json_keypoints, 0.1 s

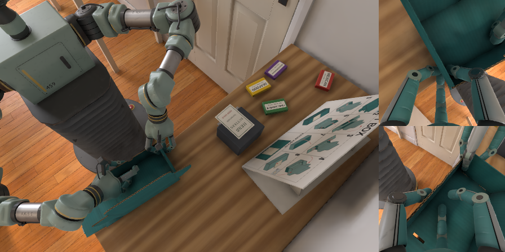R 531 -6 35, -23 70 -67, 97 15 -18, 33, tips 0 -30 143, 19 11 141, -19 11 141. L 545 124 29, 23 -27 -93, -12 -96 24, 7, tips 0 17 144, 7 -6 144, -6 -7 145. Base. Camera 854 57 804, -37 23 -90, 65 76 -7
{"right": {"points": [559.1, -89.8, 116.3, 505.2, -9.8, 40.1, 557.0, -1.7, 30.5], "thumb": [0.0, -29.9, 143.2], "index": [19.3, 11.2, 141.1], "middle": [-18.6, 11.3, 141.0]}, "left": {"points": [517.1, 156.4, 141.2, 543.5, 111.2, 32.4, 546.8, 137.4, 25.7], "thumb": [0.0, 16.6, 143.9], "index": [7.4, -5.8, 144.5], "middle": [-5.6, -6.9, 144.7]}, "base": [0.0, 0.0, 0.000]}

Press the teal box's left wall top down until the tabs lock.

{"right": {"points": [560.7, -91.8, 114.6, 511.0, -10.9, 37.9, 553.9, -4.2, 30.0], "thumb": [0.0, -23.9, 143.2], "index": [16.3, 9.2, 142.1], "middle": [-16.6, 9.3, 141.9]}, "left": {"points": [516.7, 156.6, 141.1, 543.5, 114.4, 31.5, 546.0, 134.1, 26.5], "thumb": [0.0, 10.9, 141.1], "index": [5.8, -3.2, 143.3], "middle": [-3.6, -4.2, 143.1]}}
